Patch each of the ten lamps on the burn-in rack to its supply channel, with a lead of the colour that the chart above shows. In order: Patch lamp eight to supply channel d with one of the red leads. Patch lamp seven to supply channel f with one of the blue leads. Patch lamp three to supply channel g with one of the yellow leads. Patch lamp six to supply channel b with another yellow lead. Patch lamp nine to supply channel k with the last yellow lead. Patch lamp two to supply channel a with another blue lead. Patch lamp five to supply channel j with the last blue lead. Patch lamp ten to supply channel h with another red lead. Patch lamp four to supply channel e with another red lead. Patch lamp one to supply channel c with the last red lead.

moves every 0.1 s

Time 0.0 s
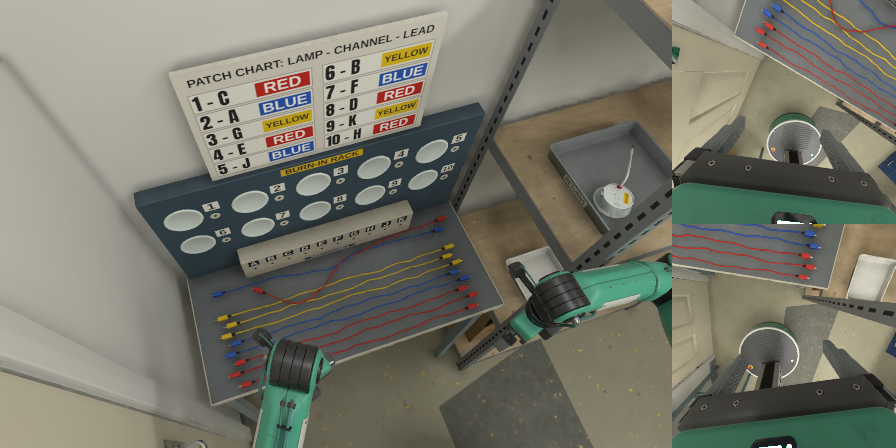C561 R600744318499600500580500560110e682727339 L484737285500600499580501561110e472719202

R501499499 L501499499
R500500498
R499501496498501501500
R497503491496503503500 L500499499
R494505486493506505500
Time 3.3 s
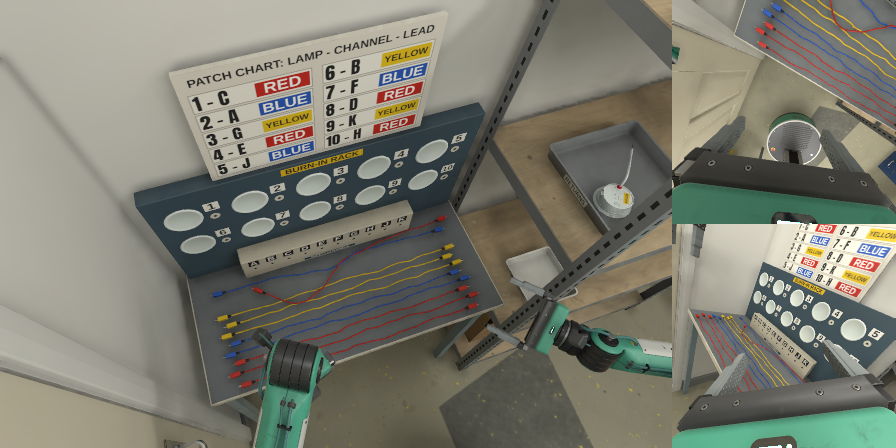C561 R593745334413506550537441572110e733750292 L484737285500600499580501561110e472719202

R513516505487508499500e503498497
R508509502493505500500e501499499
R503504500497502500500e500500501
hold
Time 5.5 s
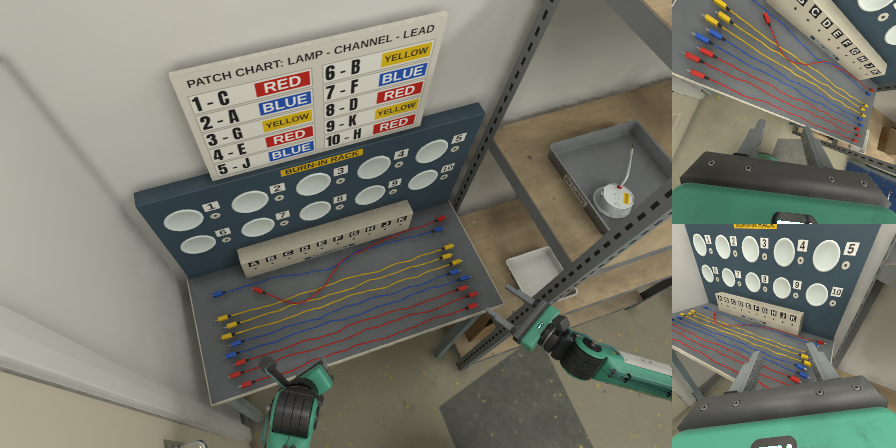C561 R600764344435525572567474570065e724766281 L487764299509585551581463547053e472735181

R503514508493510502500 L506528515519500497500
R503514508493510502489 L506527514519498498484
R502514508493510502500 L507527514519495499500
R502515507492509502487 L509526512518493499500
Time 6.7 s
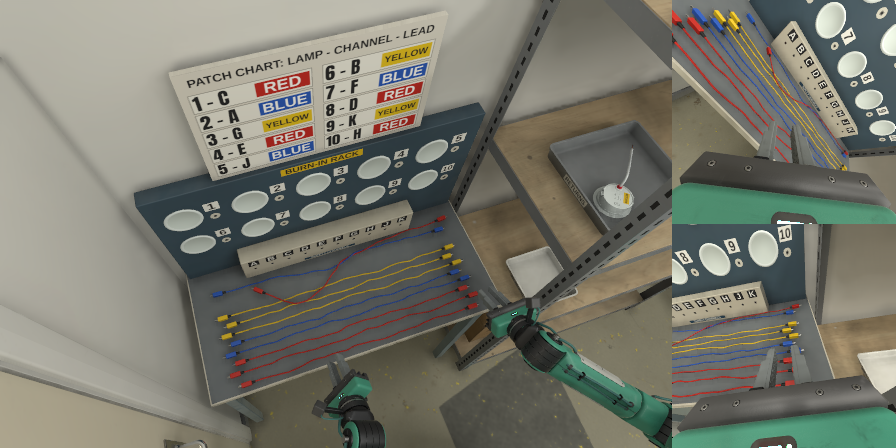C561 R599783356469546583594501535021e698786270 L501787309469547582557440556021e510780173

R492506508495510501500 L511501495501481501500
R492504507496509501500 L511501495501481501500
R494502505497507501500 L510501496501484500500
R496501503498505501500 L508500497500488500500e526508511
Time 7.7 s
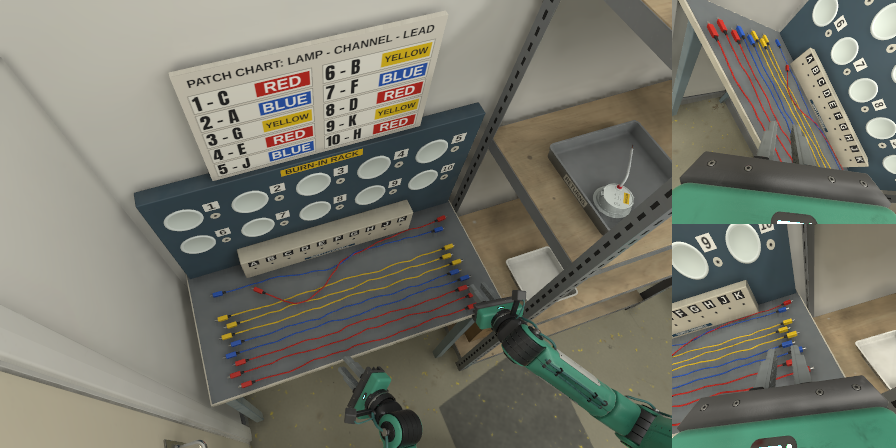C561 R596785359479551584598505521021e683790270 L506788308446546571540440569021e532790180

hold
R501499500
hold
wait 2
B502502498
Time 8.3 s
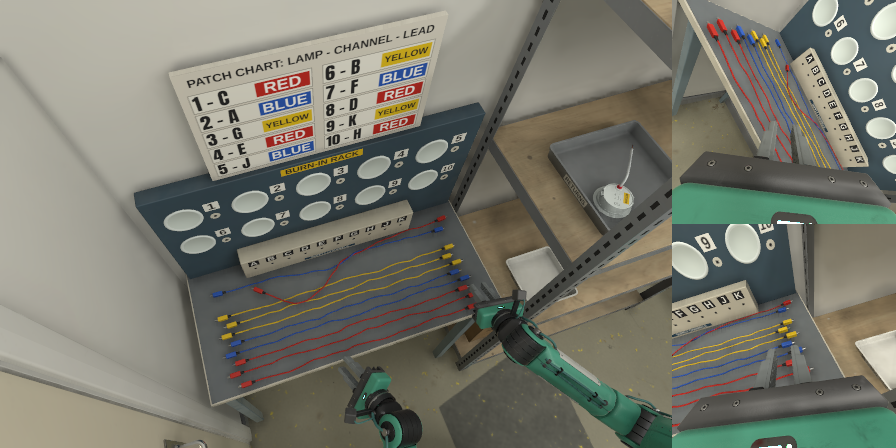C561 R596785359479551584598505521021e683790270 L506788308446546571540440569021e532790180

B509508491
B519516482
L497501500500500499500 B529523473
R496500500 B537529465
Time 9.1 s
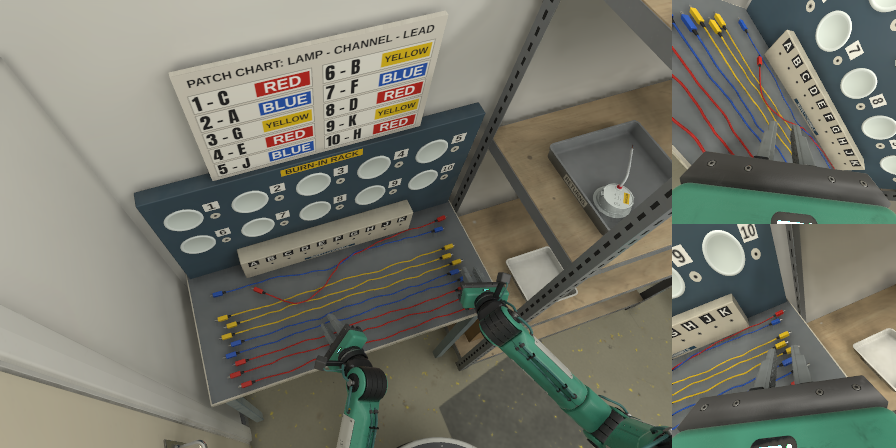C561 R592785372495551586600505503021e662790269 L494788338460546579552440561021e498790208

B546535457
B541532462
B534527468
B525520476
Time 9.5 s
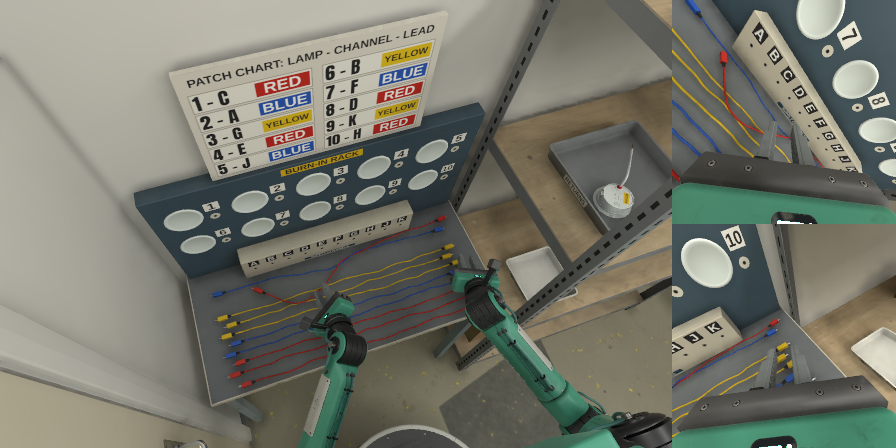C561 R591785380504551586600505493021e649790270 L490788356469546583558440555021e478790228

R502498498500500500500 B514512486
hold
hold
hold
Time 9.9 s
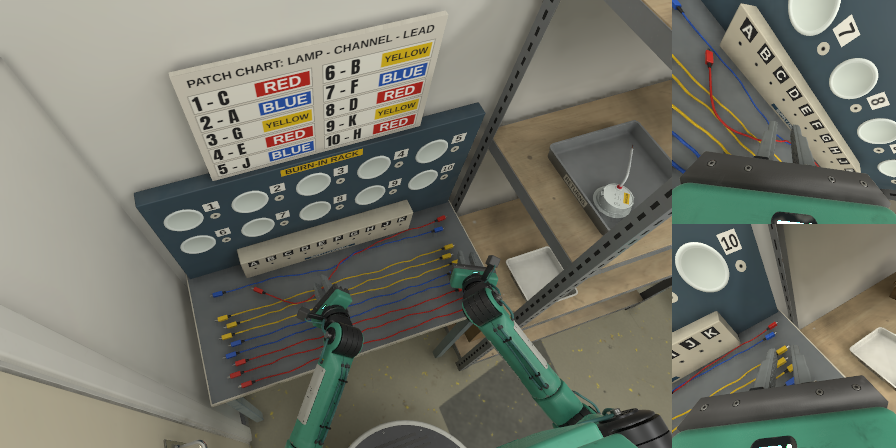C561 R592784382507551586599505489021e646790270 L490788362472546584560440553021e475790233

hold
hold
hold
hold
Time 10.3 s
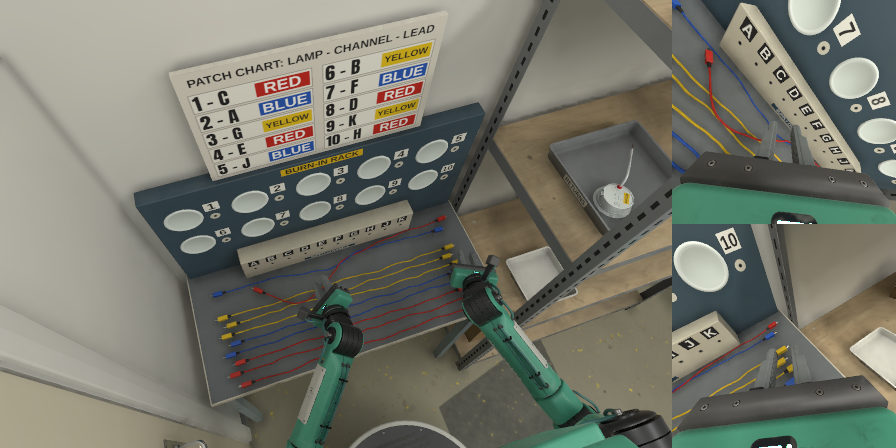C561 R592785383507551586599505489021e646790270 L490788362472546584560440553021e475790233

hold
hold
hold
R499500502499501500500 L497500499499499500500
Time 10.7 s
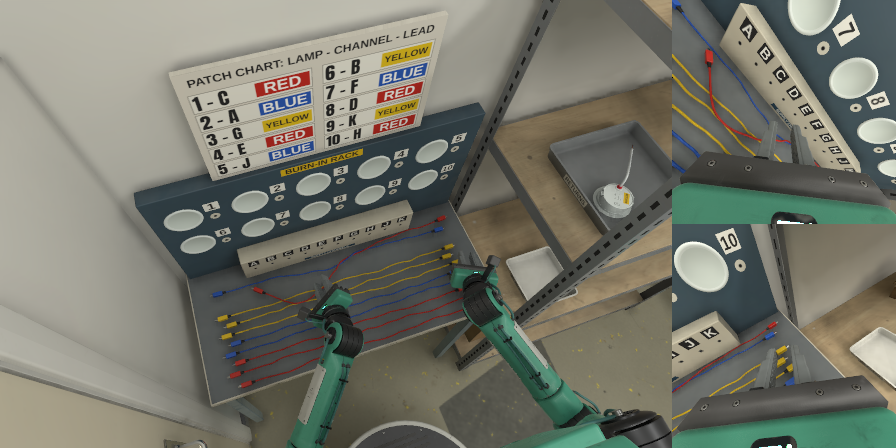C561 R592785382507551586599505489021e646790270 L490788362472546584560440553021e475790233

R499500505498504501500 L493500499497498501500
R497502512496508503500 L485501500493497502500
R495504519494512504500 L478502500490495502500
R494505523493514504500 L473503500489494503500
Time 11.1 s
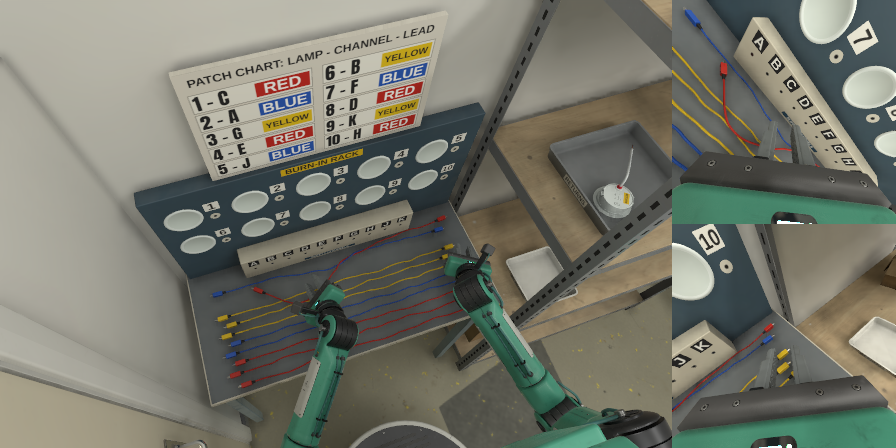C561 R590786389516557580596508475021e636791276 L483789362465555576558448563021e474789236

R493505524492515504504 L472503500488494503500
R494504524492515505500 L472503500487493503500e492491521
R494504525492515505500 L472502500487493503500
R495505525492515505500 L472503501487493504500
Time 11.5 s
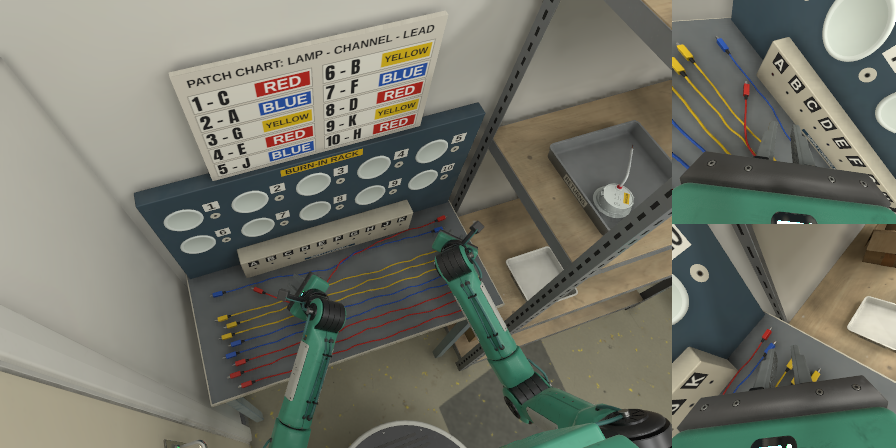C561 R588789399527567569589510455021e619789288 L472790363457565563554462575021e470785244

R495505525492515505505e468484534 L472503501487493504500
R495506525492515505500 L472504500487493503500
R496507526492515504497 L472505500487493503500
R495513525492515504500 L472511501487493503500
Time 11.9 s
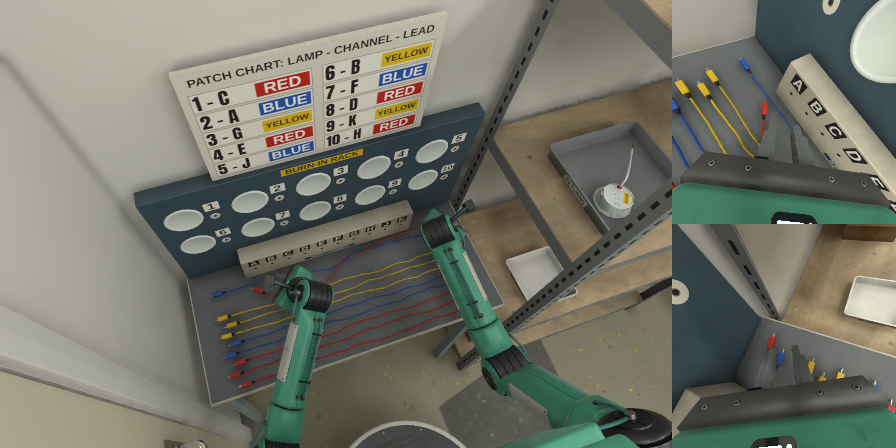C561 R586792411536577553576509435023e605781303 L459793363448573544547481586021e469781253

R495518525493514505500 L473517501488493503500
R496522521494512505500 L477521500490495503500
R497522516495510504500 L482521499492496503500
R499516510497506502500 L489516499494497502500
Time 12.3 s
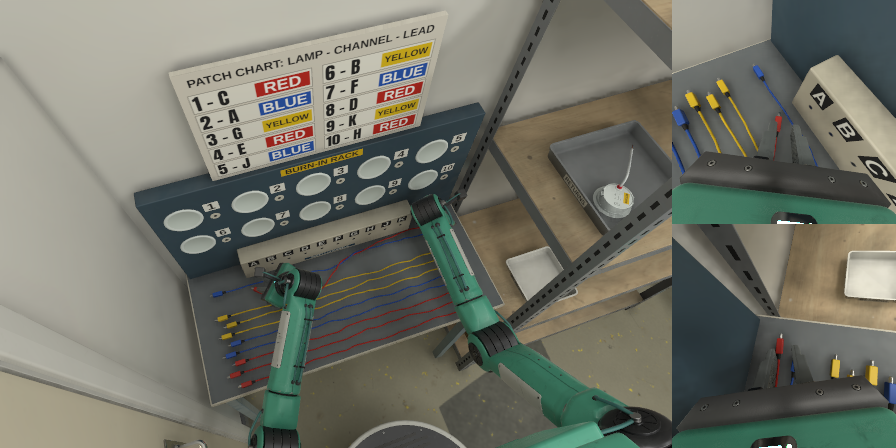C561 R583803421540584536560505420023e596771314 L448803364441576526539499592021e468778258

R500508505499503501500 L495508500
R500503501 L498502499e497497504
R500500499
hold
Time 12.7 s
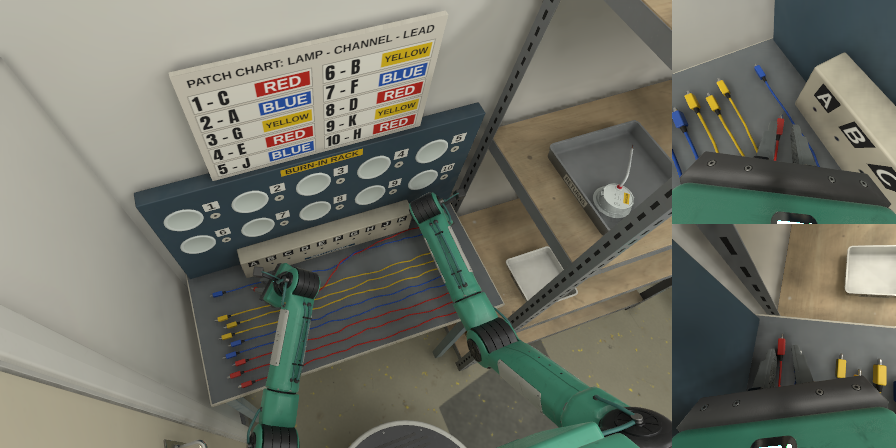C561 R583804422540585535559505419023e595770316 L447804364440576525538500592021e467777259

hold
R502501503 L498501499
R503503506 L494504498
R503506507 L493507498
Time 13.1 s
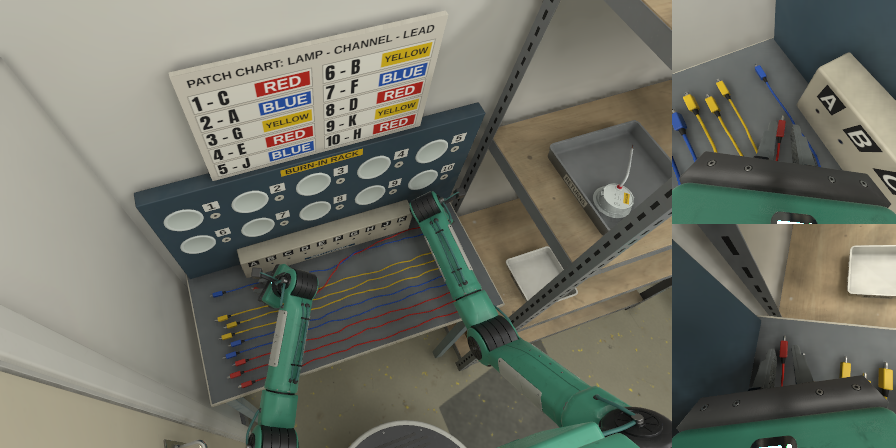C561 R584805423540584535559506419023e595769317 L446805363441576525539500592021e467778259

R503509506 L494509498
R502510503 L497511498
R501510500 L499511499
R500508499 L500508500500500500500
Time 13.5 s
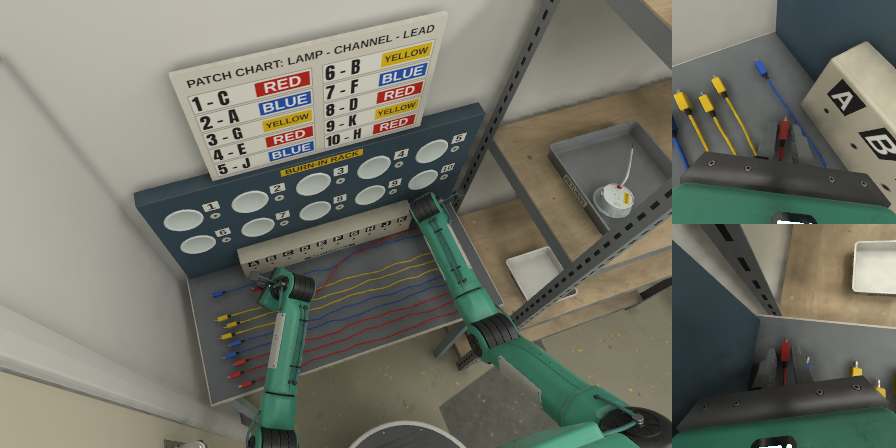C561 R584810425540584535559505419023e595768318 L444811363441576525539500592021e467778257

R500505499 L500505499
hold
L501500499
R501499499500500500477 L501499499500500500479
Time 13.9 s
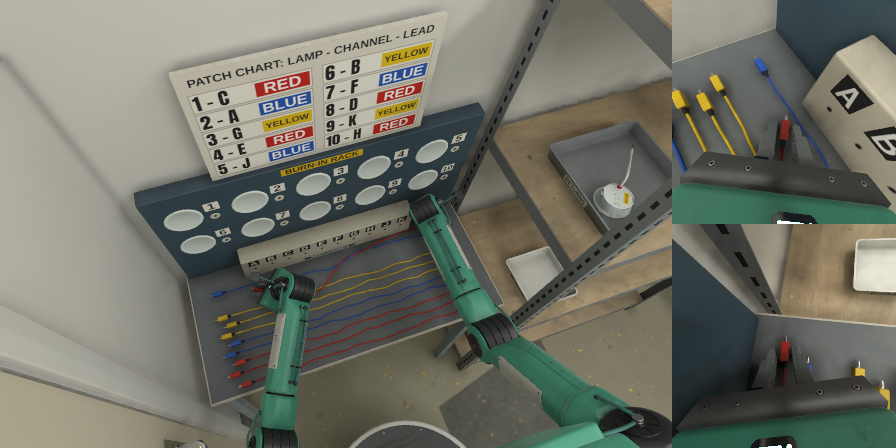C561 R584812425540584535559505419023e595768318 L444812363441576525538500592017e467778257

hold
hold
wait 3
R500495499 L500495500
R500490498 L500489499
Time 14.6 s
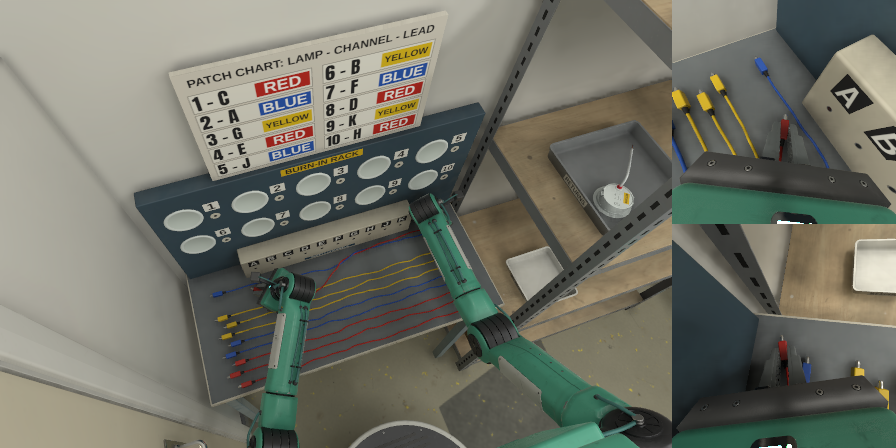C561 R584811425540584535559505419011e595768318 L444811363441577525538500592011e467778258

R501480493 L501480497
R501471486500499500500 L504472495500501500500
R497469473500495501500 L509469493500503500500
R491473463500491501500e506521475 L514473492500506500500e493499498
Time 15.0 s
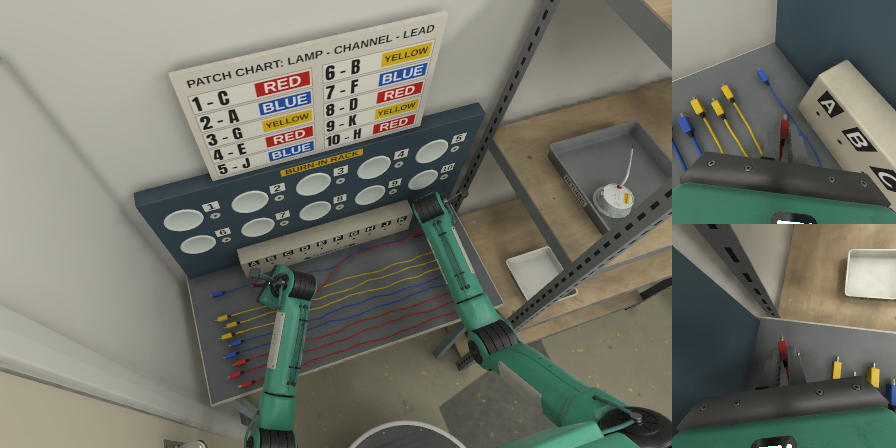C561 R584800419538585537562506422011e596772313 L446801362441577526541500591011e466778257

R482480457500487500500e506522471 L518481493500509500500
R475486458500485500500 L521489495500511500500
R469488465500483501500 L522496498500511500500
R465486475500482502500 L522499501500512500500
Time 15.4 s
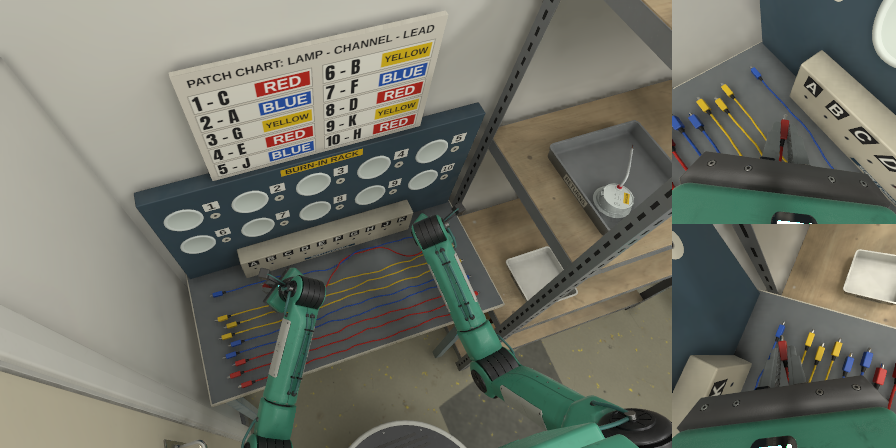C561 R574793402528585545577507437011e598781300 L454796360446577535554500584011e464779254

R462483484500482501500 L522499504500512500500
R460481489500482501500 L521499505500512500500
R460479490500482501500 L521499505500512500500
R461479489500482502500 L520499505500512500500
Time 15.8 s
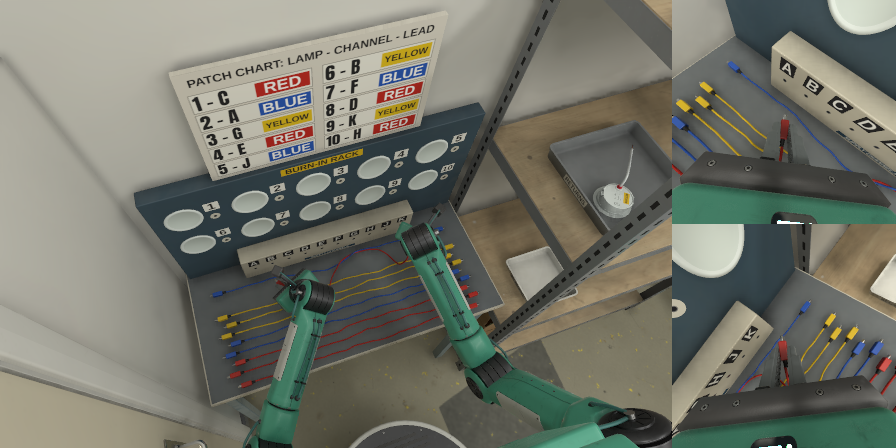C561 R557785397514585551591508460011e594781298 L464796362453577544568500573011e464779253

R462479490500482502500 L521499505500512500500
R461479491500482502500e492494508 L521499505500512500500
R461479491501482502500 L520499506501512500500
R462480490501482501500 L520499506500512500500
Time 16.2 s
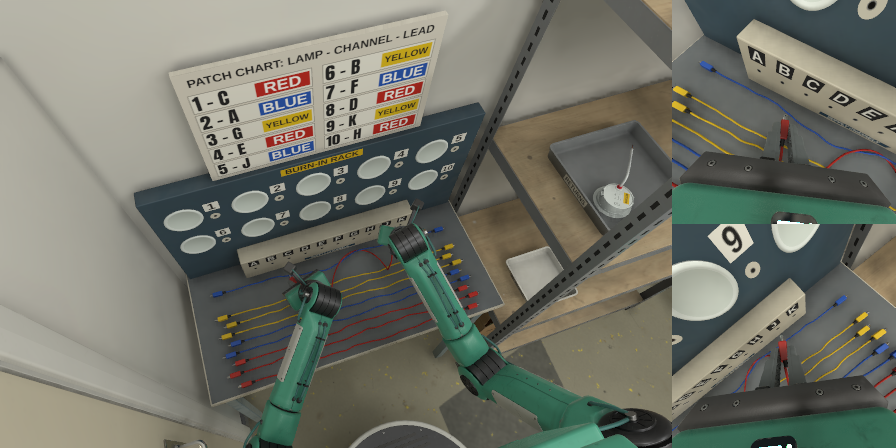C561 R540777393498585553598511487011e590779301 L472796365462577552580500560011e464780252

R462482490500482501500 L520498505500512500500e496496502
R462485490500482502500 L521499505500513499500e495496503
R462490493500482502500 L519501508500512499500
R462495500500483501500 L516502513501511500500
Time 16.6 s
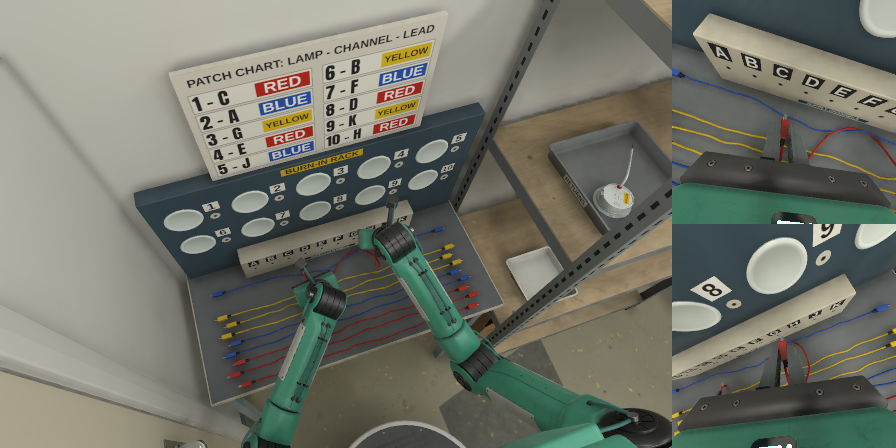C561 R523771389482585550598512514011e585775303 L481796368472577557590500544011e463779254

R463498513501485501500 L512506519501510500500
R466499523501488502500 L507509523500508500500
R477499522500493502500 L503507519500505500500
R489499515500497501500 L501504511
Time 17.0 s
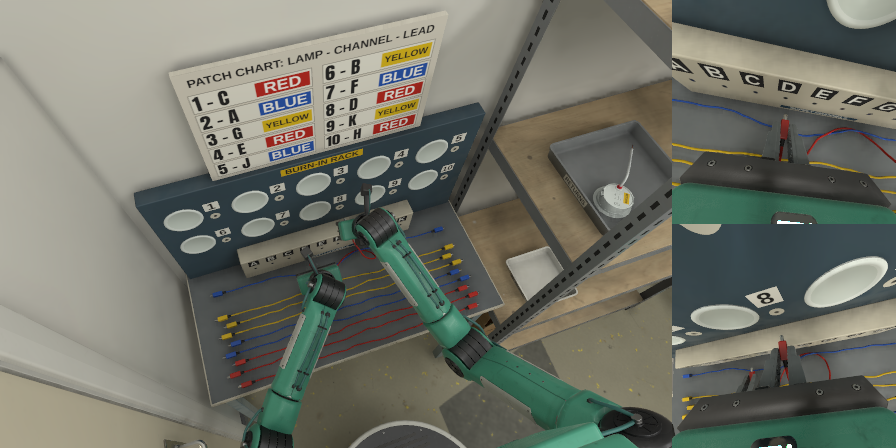C561 R508771397473584546594514531011e579768310 L484800377479577560594500533011e464776258

R497498507 L500501503
hold
R501498499
hold
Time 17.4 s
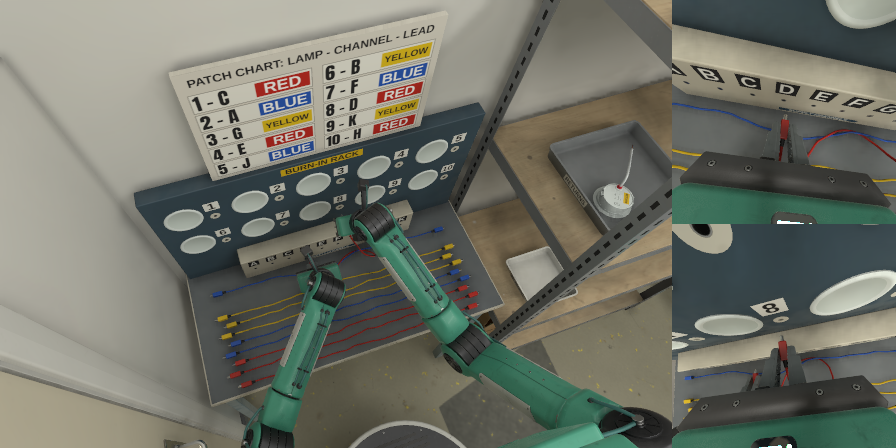C561 R507770399472584546594514532011e579766311 L484800378479577561595500533011e464776259

R501499500 L500499500
R501498503 L498499502
R501498506 L496499504501501501500
R500498508 L495499506
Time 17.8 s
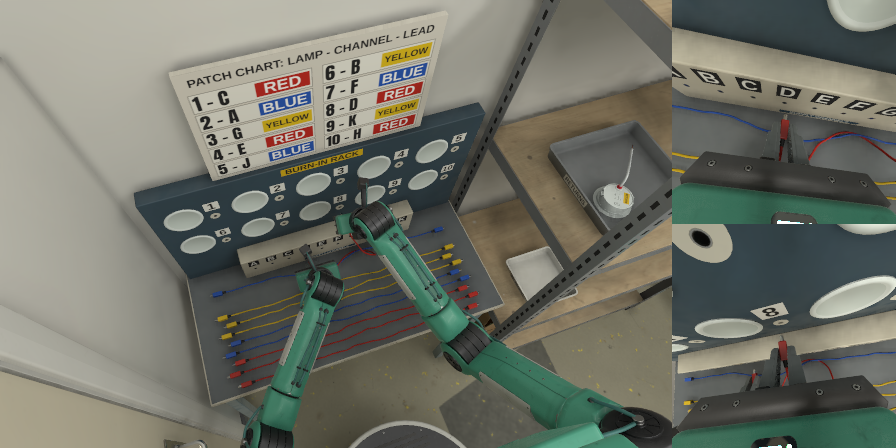C561 R507770400472584546594514532011e578765312 L483800379479577561595500532011e464776259

R499498509501500500500 L495500507501500501500
R498498508 L496499506
R499498507 L498499505
R499498506 L499499505
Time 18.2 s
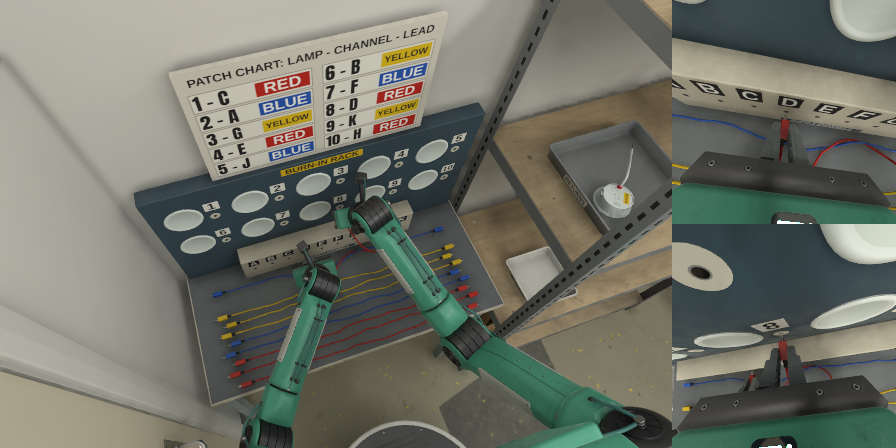C561 R506770404472584547594514532011e578763315 L481801382479576562595501532011e464775261

R499499506 L499499506
R498499507 L499498507
R498499508 L498498508
R498499509 L498498509
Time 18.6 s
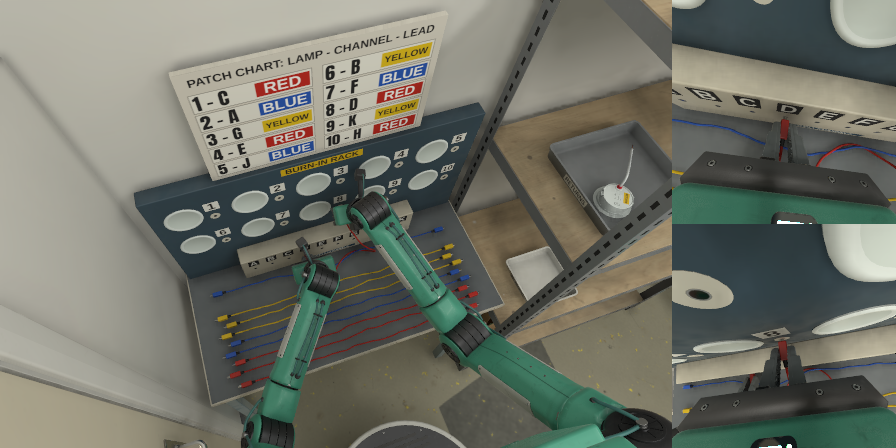C561 R505770406472584546594514532011e577761316 L480801384479576561595501532011e464774263

R497499510 L498498510
L498498508
R498499508
hold
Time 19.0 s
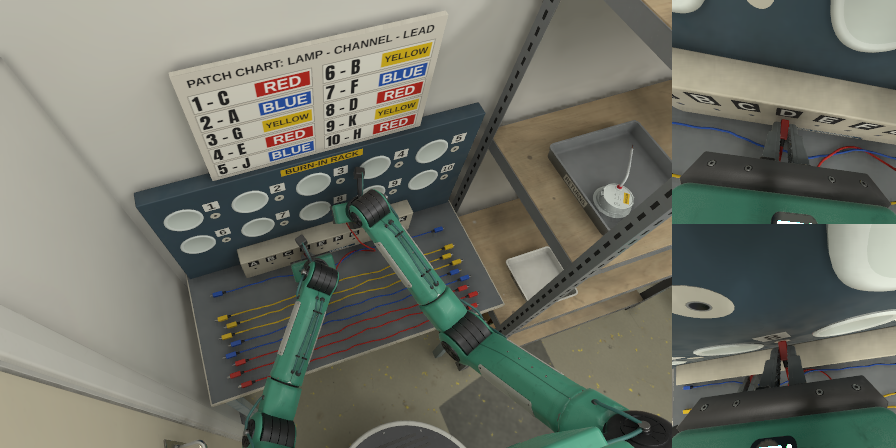C561 R505770407473585545594513531011e576759317 L479801385479577561595501532011e465773265

hold
R500499503 L500498502
R501499499 L501498500
L501498499
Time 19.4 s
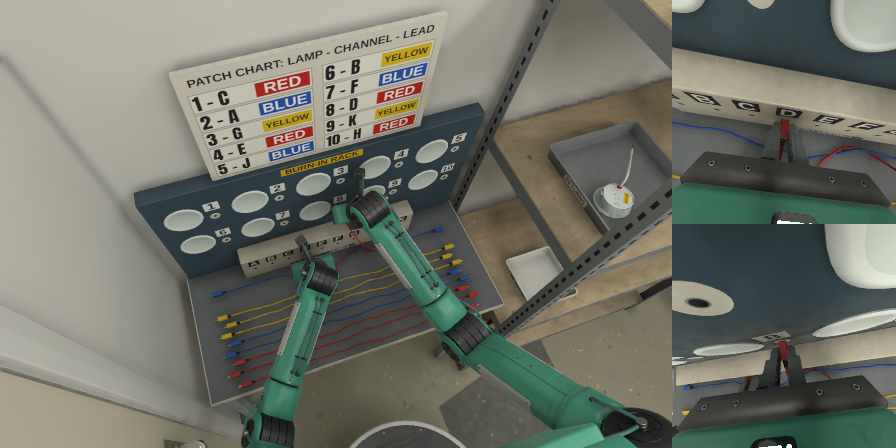C561 R505770407472584546594514532011e577761317 L479801385479576561595501532011e465773264

R501498499501500501514 L501498499501500501514
R501498500501500501509 L501498500501500500509
L501499500
R501499499500500500500
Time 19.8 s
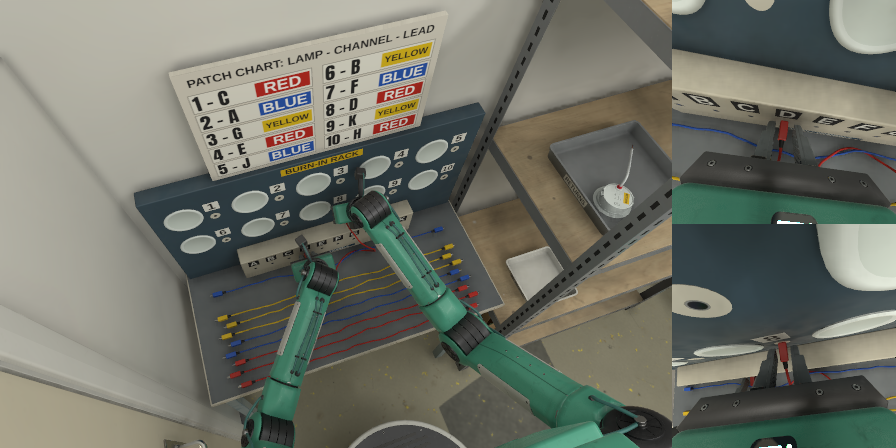C561 R505770407472584547594514532020e577761316 L480801386479576562595501532025e465774264

hold
hold
hold
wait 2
R502496497 L502495497
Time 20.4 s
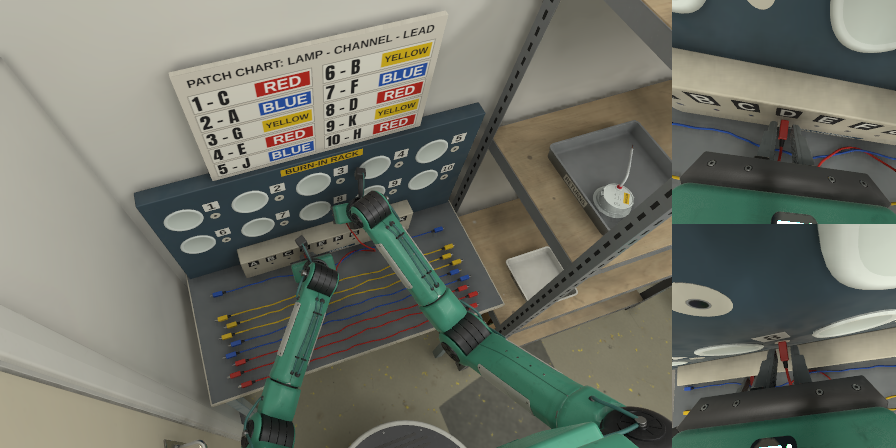C561 R505770407472584547594514532020e577761316 L480801385479576562595501532020e465774264

R504493492 L503491492
R508490481 L507485481e493502492
R512489471 L510480469
R514493462 L513478461
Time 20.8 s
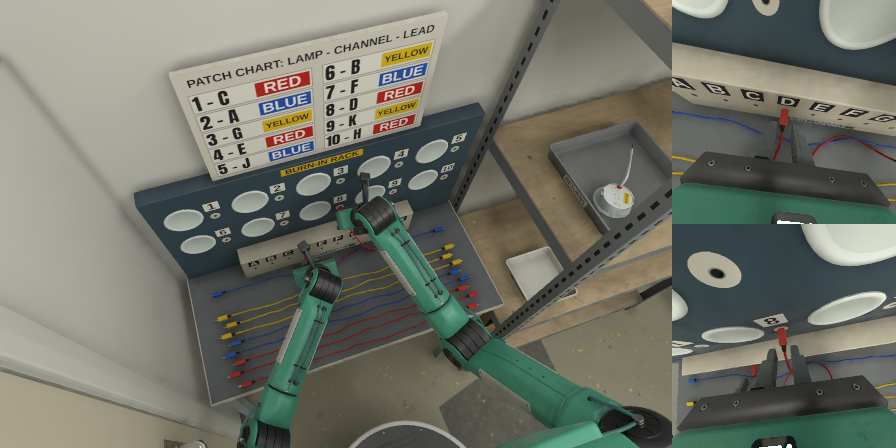C561 R508766400471584547594514532020e579765313 L482795378479576562595500532020e462775259

R516498456 L514480458
R518502456500501500500 L512481458499499500500
R521504459500503500500 L508482459499496500500
R526505469501509501500 L498487466499491499500
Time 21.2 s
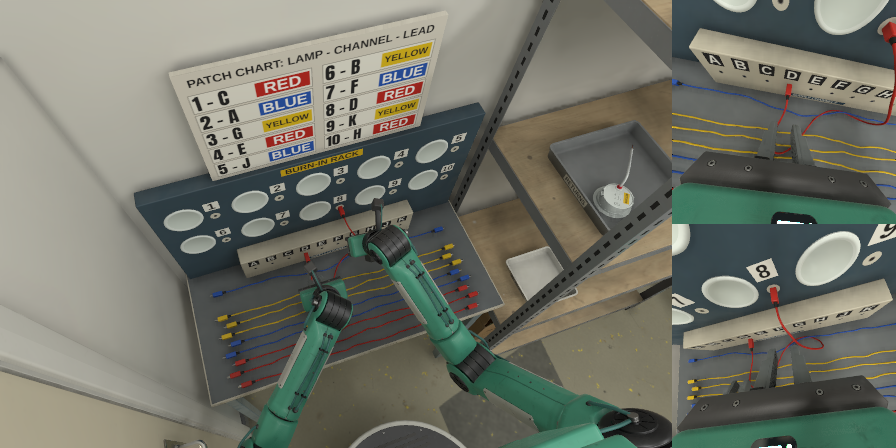C561 R514766384472583548594514531020e584776301 L487788362478576561594500533020e460779250

R531506480501514502500 L487491474498487498500e499503491
R533508492500516502500 L479495483498484497500e500501497
R534509500500517502500 L475498488498482496500e503501499
R534510503501518502500 L473499490498481496500
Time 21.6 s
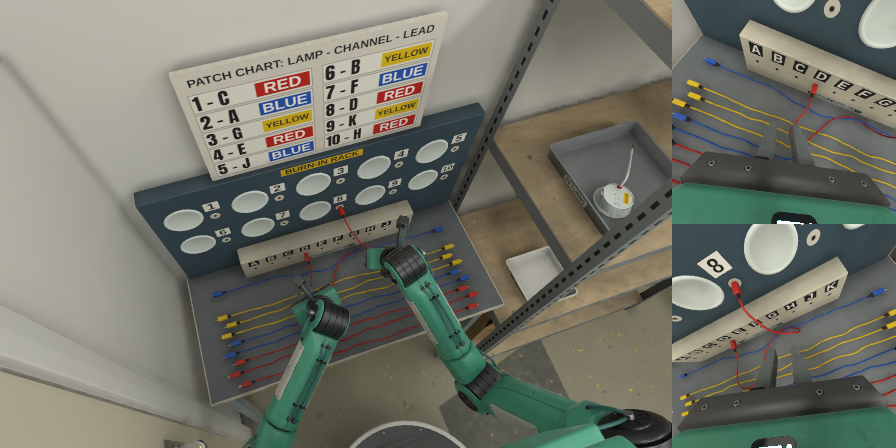C561 R529770377481582554598517508020e589782292 L479785351468579553584497554020e460780246

R533510504501518502504 L472498491498481497504
R533510504500518502500e509506493 L472498491499481497500
R533509505500518502497 L472498491500482497500
R533510505500518502500 L472499491501483498497
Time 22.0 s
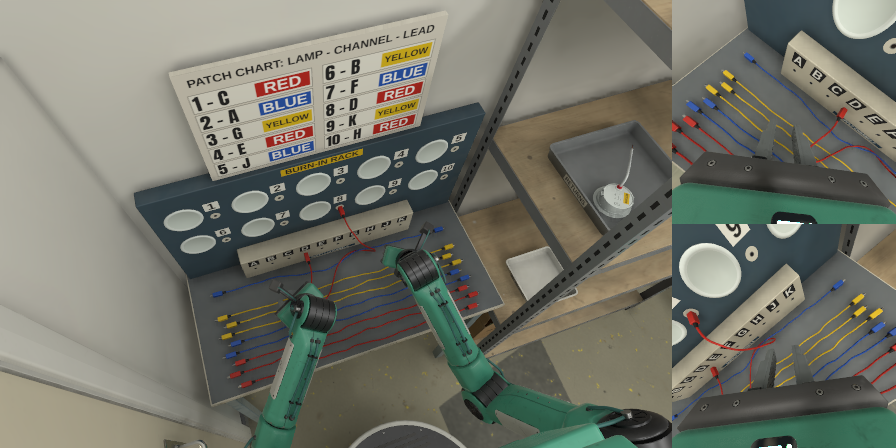C561 R543775379494581558596521482022e593785288 L466784347459581542565494576024e462781246

R533510504500517502500 L472499491502483498500
R533509505500517501500 L472499491503483498500
R533510505500517501500 L472498492503483498500
R533511507500518502500 L471499493502483498500e497498502
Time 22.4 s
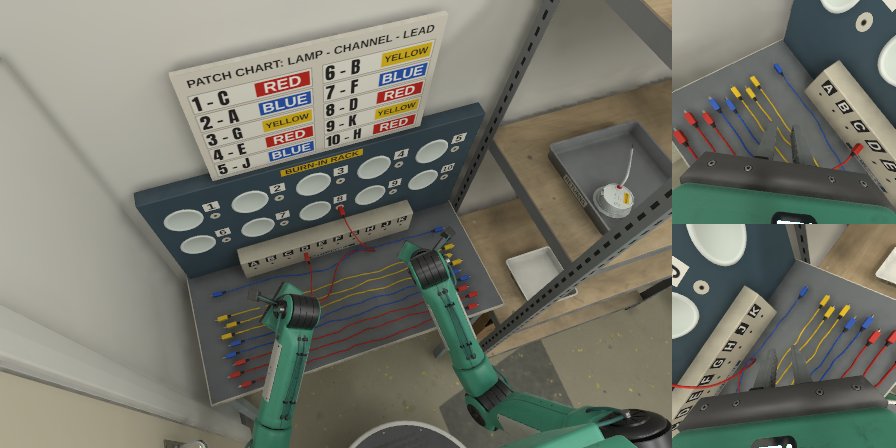C561 R558779382507581558588523458021e595787284 L454784344452581533544489589021e463782245

R533511510498518502504 L470500496502483497500
R529514516496518501500 L468505502501483496504
R525518523495518500500 L467511509499484496500
R521522531493518500500e494487528 L467518516497484495500
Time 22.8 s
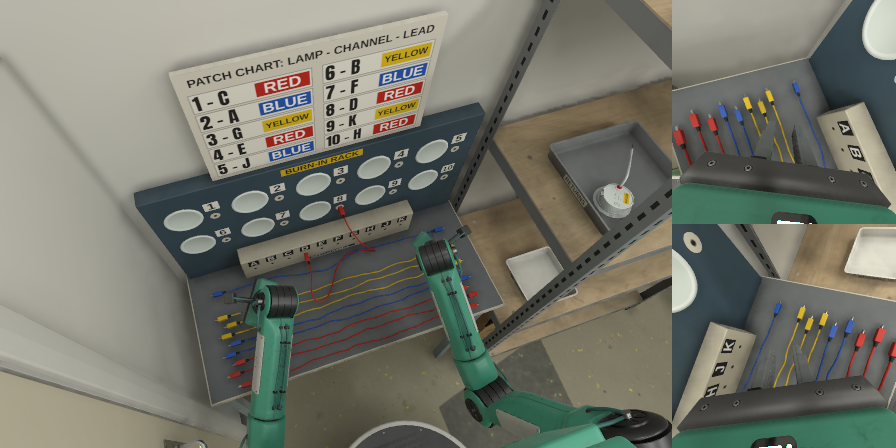C561 R569785387518584552574522437025e593786288 L442786344450583523522486597025e462780249

R518525536492517500500 L467523521496484494500
R516526538492517500500 L468525524495484494500
R514526537492516500500 L468526525495485494500
R512524534493514499503 L472524523496487495503
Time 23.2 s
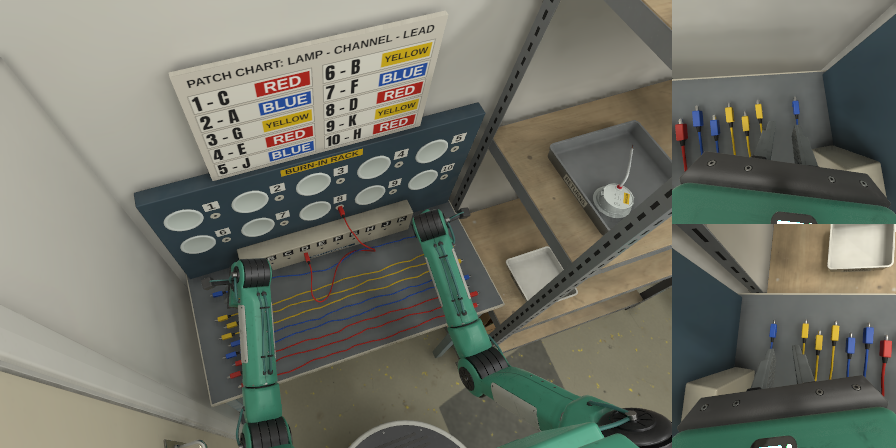C561 R577798405531589532553512416025e590777303 L425798355455589503494493600025e464773264

R509521529493512499500 L478520520496489496500
R505513519493509499495 L487512513496493497495
R502505509494505498500 L495504506497497498500
R501500501497502499500
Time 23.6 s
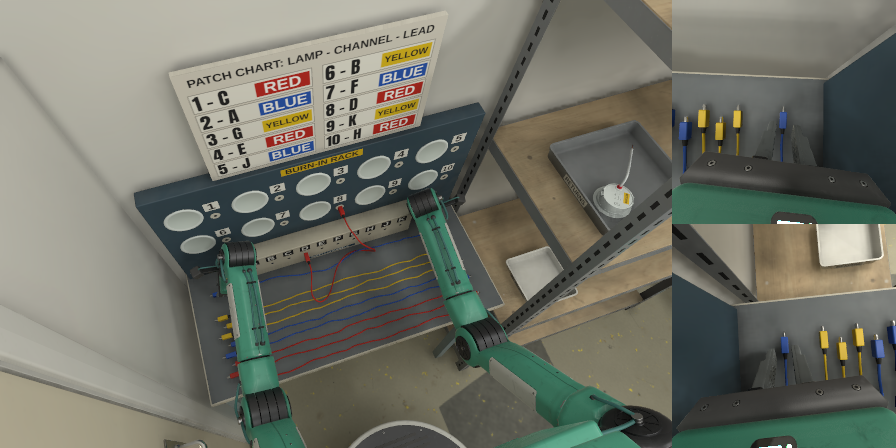C561 R579805415537591517540501409023e588767316 L418805361460591492482500598023e463764275

R501498499499500500500 L501498499500500500500
hold
hold
hold
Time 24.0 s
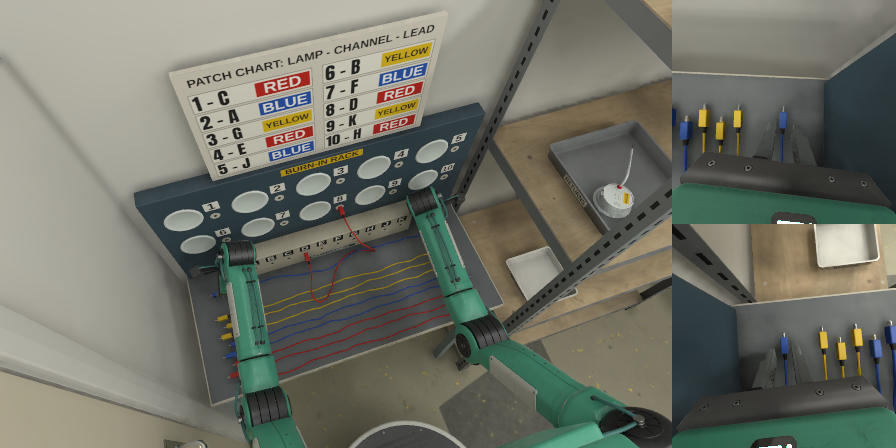C561 R579805414537591516540500408023e587766317 L418805361460591492482500598023e464764276

R500499499
hold
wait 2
R503501499 L498501499
R505504500 L495504498
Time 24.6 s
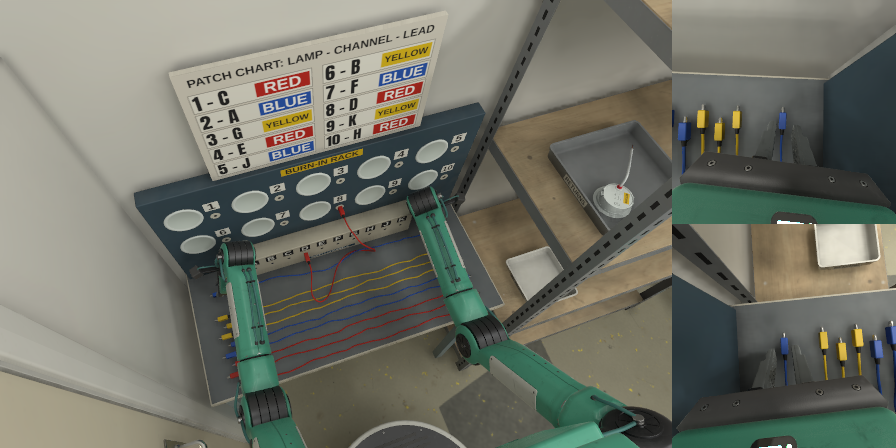C561 R580805414537591516540500409023e588766317 L417806361460591492482500598023e463764276

R505507501 L494507497500499500500
R504509501 L496509497
R503510500 L498511498
R502511499 L500511499
